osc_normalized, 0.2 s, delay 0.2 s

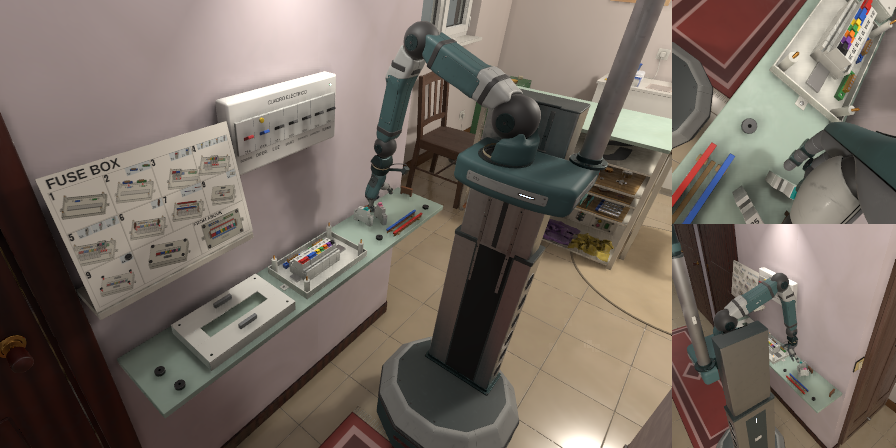R -3 -420 127, -60 -2 -80, 78 -23 -58, 54, tips 15 0 124, 15 94 126, 6 44 74. Base. Camera 1144 347 936, -63 -54 -56, -66 75 3

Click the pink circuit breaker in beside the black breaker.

[-0.046, -0.024, -0.021, 0.117, 0.004, 0.305, -0.13, 0.000, 0.000, 0.000, 0.000, 0.000, 0.000, 0.000, 0.000, 0.000, 0.000, 0.000, 0.000]
